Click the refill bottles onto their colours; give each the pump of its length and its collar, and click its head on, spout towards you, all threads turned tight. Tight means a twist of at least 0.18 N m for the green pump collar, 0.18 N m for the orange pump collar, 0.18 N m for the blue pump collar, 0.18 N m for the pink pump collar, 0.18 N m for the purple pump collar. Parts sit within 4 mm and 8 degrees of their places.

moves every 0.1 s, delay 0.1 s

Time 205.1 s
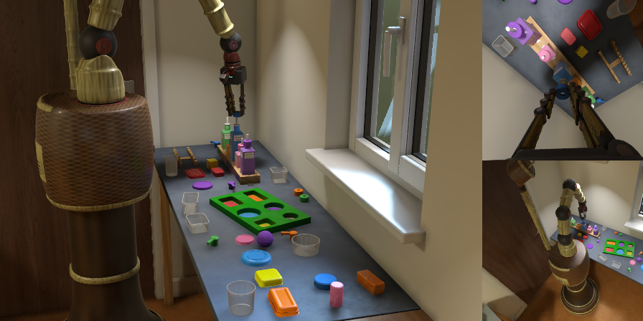C519 R495654866507598517409500541031e439499822

R499502498
R499504499
R499505499
R499504499
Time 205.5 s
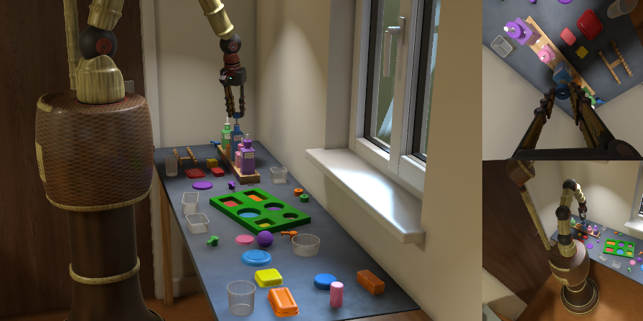C519 R495655866507598517409500541031e440500822

R498504498
R499504498
R499504499
R499504499
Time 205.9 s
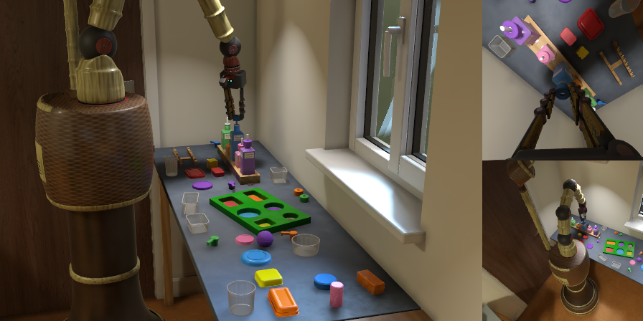C519 R494658866507598517409500541031e441502823

R499504499
R500504499
R500504499
R499504498
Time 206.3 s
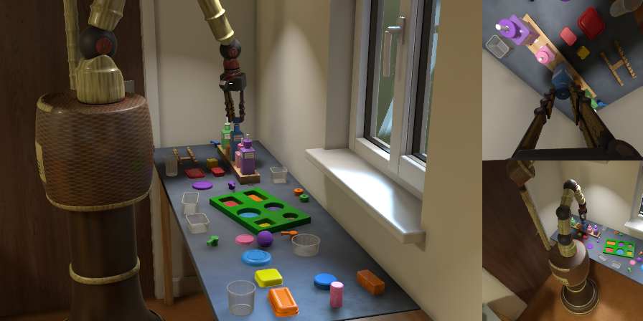C519 R494660866507598517409500541031e442503824

R499504498
R500504499
R500504499
R499504499
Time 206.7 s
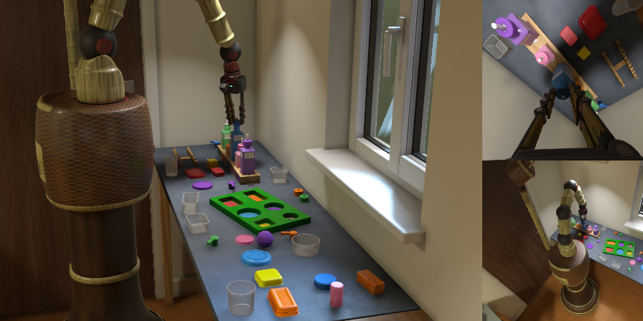C519 R495663866507598517409500541031e443505824

R499504498
R499504498
hold
hold
R500499499
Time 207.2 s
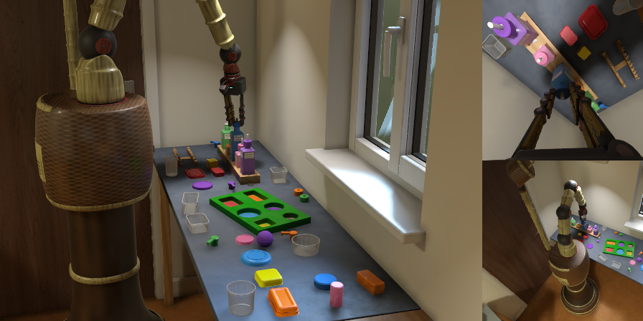C519 R494664866507598517409499541031e444506825

hold
hold
hold
R500499499500500500515
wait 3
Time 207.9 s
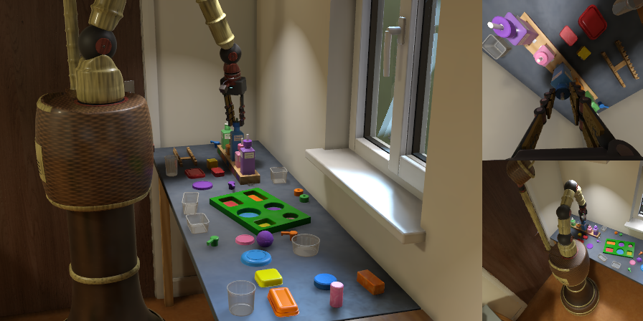C519 R494664866507598517409499541031e444506825

R499498498
hold
R498498498
R499500499497498501500
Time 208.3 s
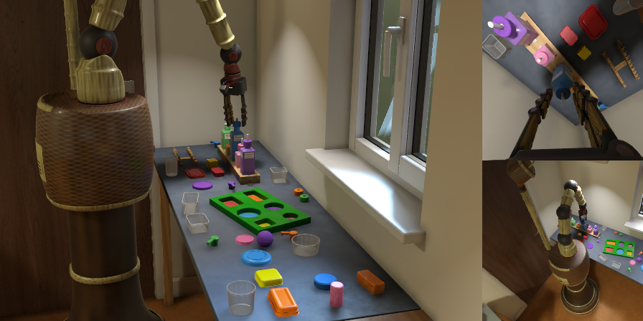C519 R495664866507598517409499541046e444506825

R500501500494497502500
R500501501492497503500
R500500501492497503500
R500498500492497503500
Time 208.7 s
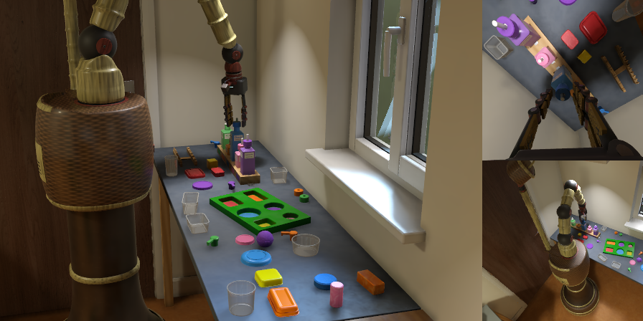C519 R494665866504599510407500538046e445507828

R499498498493498503479
hold
hold
R500498499500500500500
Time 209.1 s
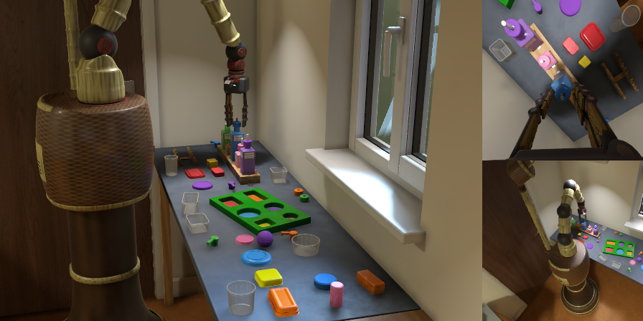C519 R495665867500600500406500535046e446509831

hold
hold
hold
hold
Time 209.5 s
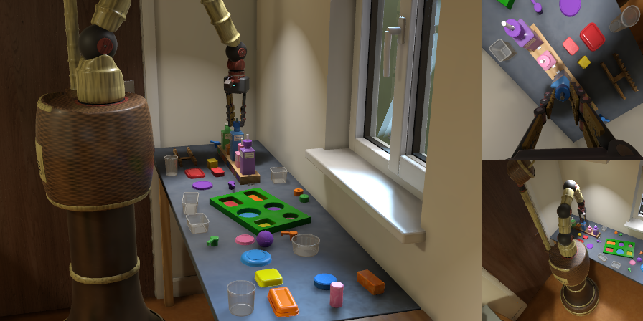C519 R495665867500600500406500535032e446509832

R499498498500500500492
hold
R499498499500500500504
hold
hold
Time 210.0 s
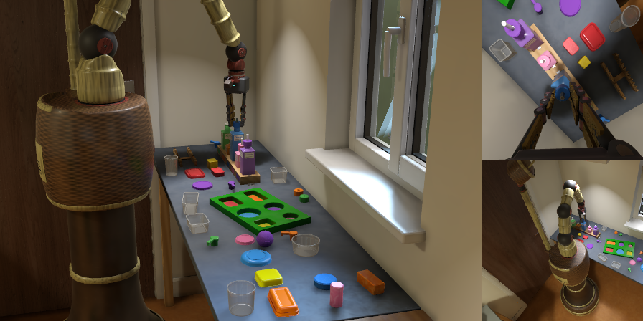C519 R495665867500600500406500535031e446509832

hold
hold
hold
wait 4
R498498499
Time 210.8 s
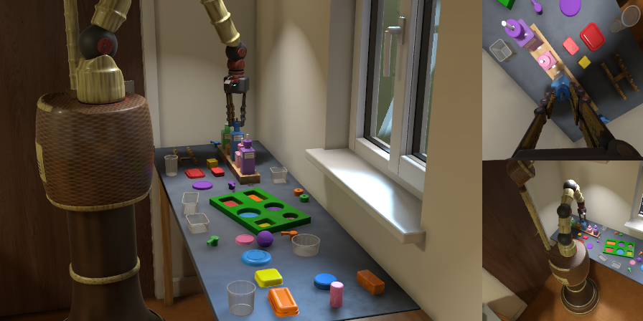C519 R495665867500600500406500535031e446509832

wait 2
R498498499500524500500
R498498499500548500500
R498498499501558500500
R498498499501558500500
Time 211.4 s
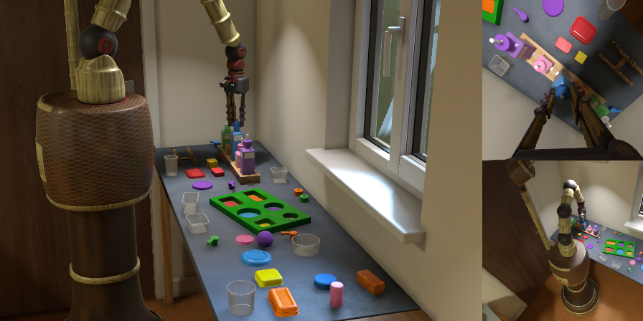C519 R495665867500600500423501564031e446509832

R498498499501559501500
R498498499501559501500
R498498499501559500500
R498498499501559500500
